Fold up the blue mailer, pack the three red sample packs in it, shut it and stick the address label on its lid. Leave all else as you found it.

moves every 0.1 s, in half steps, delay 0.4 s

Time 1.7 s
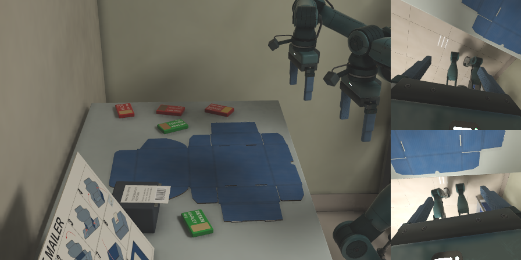C527 R571661635500600500482500598110e587619707 L590653555500600500481500598110e637610499

hold
R500496500 L500496500
R500486500e500486500 L500486500e500486500
R500470500e500470500 L500470500e500470500
R500458500e500458500 L500458500e500458500
R500450500e501454498 L500450500e500454500
R500446500e501452498 L500446500e499452502
R500452500e500454500 L500450500e500454500
R500454500e500454500 L500454500e500454500
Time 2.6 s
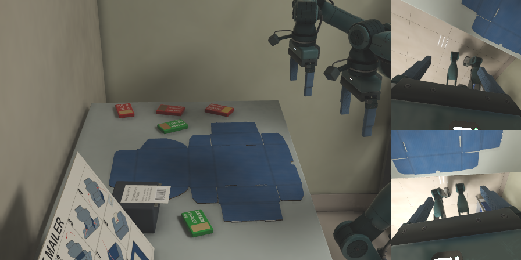C527 R571655635500600500482500598110e587614707 L590647555500600500481500598110e637604499

R500458500e500456500 L500458500e500456500
R500458500e500458500 L500460500e500458500
R500458500e500458500 L500458500e500458500
R500458500e500458500 L500458500e500458500
R500460500e500458500 L500458500e500458500
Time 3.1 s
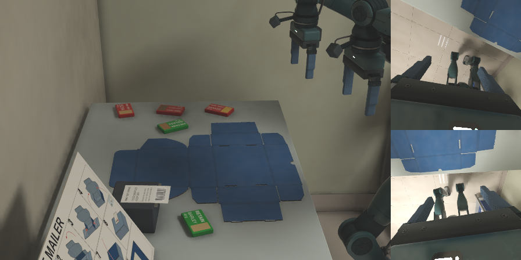C527 R571642635500600500482500598110e587601707 L590634555500600500481500598110e637592499

R500460500e500458500 L500460500e500458500
R500466500e499460502 L500466500e501460498
R500478500e499470502 L500478500e499468497
R500492500
hold
